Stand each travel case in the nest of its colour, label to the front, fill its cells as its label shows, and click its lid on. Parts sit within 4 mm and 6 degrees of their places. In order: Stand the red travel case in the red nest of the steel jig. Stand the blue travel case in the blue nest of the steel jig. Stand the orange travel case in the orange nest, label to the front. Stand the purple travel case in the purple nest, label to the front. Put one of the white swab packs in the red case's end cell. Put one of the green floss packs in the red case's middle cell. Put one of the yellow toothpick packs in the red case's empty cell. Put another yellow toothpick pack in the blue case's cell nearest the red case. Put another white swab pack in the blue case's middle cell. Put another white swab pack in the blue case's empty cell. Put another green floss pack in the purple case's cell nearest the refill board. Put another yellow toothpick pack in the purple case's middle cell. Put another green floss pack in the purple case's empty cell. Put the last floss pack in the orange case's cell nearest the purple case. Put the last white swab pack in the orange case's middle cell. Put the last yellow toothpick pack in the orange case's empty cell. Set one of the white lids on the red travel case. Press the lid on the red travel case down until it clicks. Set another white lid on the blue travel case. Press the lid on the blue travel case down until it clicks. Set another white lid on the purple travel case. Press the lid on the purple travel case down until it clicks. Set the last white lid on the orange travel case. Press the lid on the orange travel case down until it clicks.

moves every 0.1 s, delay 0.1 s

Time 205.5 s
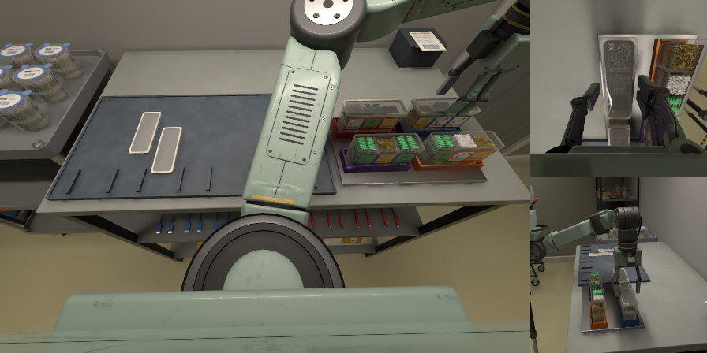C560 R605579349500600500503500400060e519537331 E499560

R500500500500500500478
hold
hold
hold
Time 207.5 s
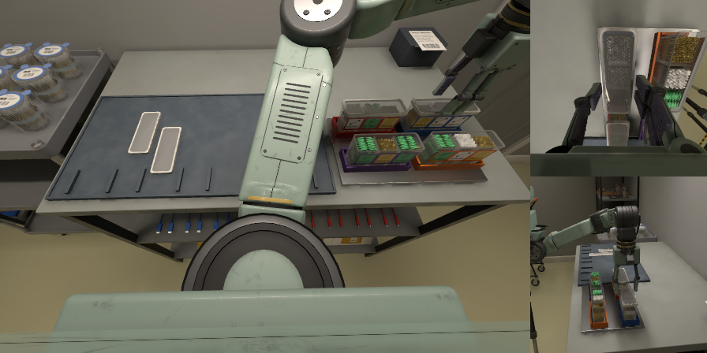C561 R600577348500600500505500400058e515536332 E499560

R446496493500491500500
R446498492499487500500
R447498492499485500500
R445498492499483501500
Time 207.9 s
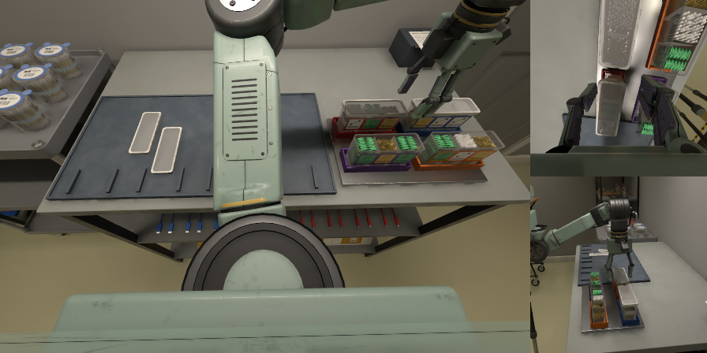C561 R577576345501600501521500402068e492533332 E499560

R447499492499483501500
R447499492499483501500e450499484
R446499492499483501500
R446499492499483500500
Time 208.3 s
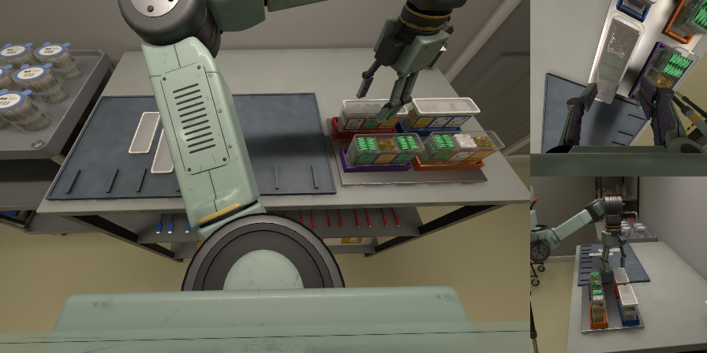C561 R554575341500600501544500410068e469531325 E499560

R446499492500483500500
R445500492500483501500
R447500492499483501500
R446500493499482501500
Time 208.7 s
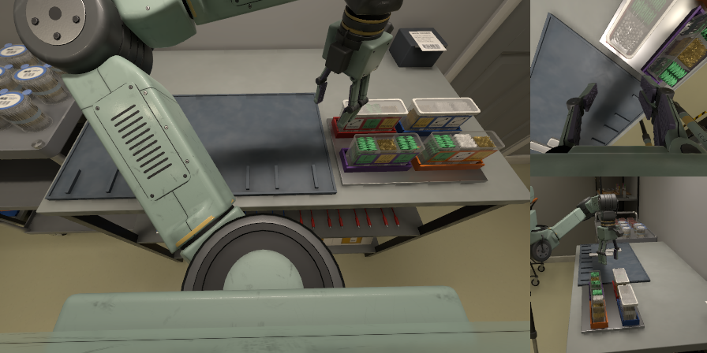C561 R531575337500600501565501424068e448531314 E499560

R447500493499483500500
R447500492499484500500
R446500492499483501500
R447500493500483501500
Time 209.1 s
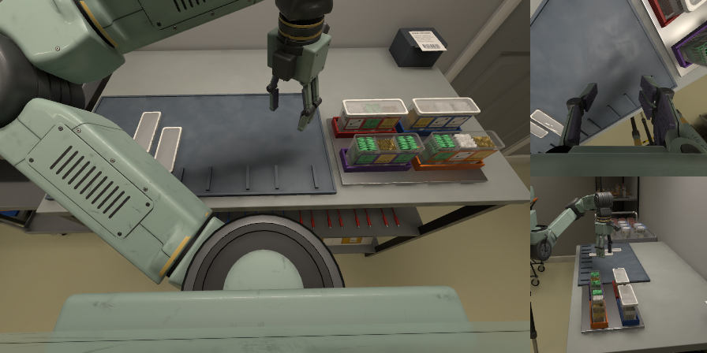C561 R508575334501600500582499443068e431534297 E499560

R446501493500483501500
R447502493500484501500
R447503492499483501500
R447504492499483500500e485506453
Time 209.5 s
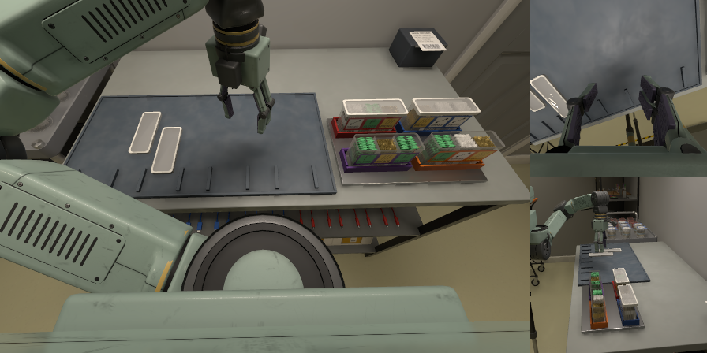C561 R485576330500600501594500465068e419539277 E499560

R447505493500484500500e490499449
R447506492500484501500
R447508492500484501500
R448512493500486501500e497505461
